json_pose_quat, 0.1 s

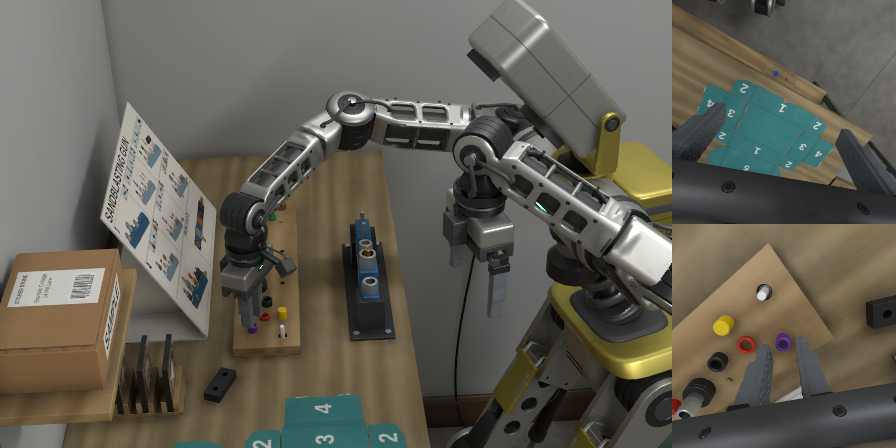R 571 -148 57, 0 0 -100, 64 77 0, 24. L 350 270 355, 0 0 -100, 0 100 0, 110. Camera 891 1368 1244, -25 -80 -55, -95 32 -3
{"right": {"position": [0.571, -0.148, 0.057], "rotation": [0.000, 0.342, 0.940, 0.001], "gripper": 0.024}, "left": {"position": [0.350, 0.270, 0.355], "rotation": [0.000, 0.000, -1.000, 0.000], "gripper": 0.110}}

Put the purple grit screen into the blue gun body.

{"right": {"position": [0.570, -0.148, 0.044]}, "left": {"position": [0.350, 0.269, 0.355]}}
